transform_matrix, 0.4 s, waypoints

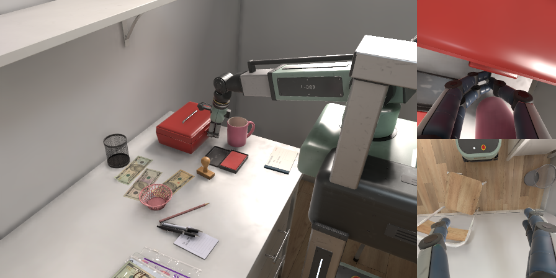R 630 60 320, 0 0 -100, 0 100 0, 126, tips 0 -75 146, 12 74 147, -12 74 147. L 176 698 40, 9 20 -98, 96 22 14, 0, tips 0 8 145, 12 -4 146, -12 1 144. Camera -872 141 815, 72 40 -56, 49 -87 0
right matrix: -1.000 0.000 0.000 0.630 0.000 1.000 -0.001 0.060 0.000 -0.001 -1.000 0.320; gripper: 0.126; thumb: 0.000 -0.075 0.146; index: 0.012 0.074 0.147; middle: -0.012 0.074 0.147
left matrix: -0.245 0.965 0.093 0.176 0.955 0.224 0.197 0.698 0.169 0.137 -0.976 0.040; gripper: 0.000; thumb: 0.000 0.008 0.145; index: 0.012 -0.004 0.146; middle: -0.012 0.001 0.144

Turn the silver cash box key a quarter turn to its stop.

right matrix: -1.000 0.000 0.000 0.631 0.000 1.000 -0.001 0.060 0.000 -0.001 -1.000 0.320
left matrix: -0.281 0.839 0.466 0.173 0.952 0.183 0.245 0.698 0.120 0.513 -0.850 0.040; thumb: 0.000 -0.011 0.134; index: 0.012 0.013 0.137; middle: -0.012 0.014 0.137
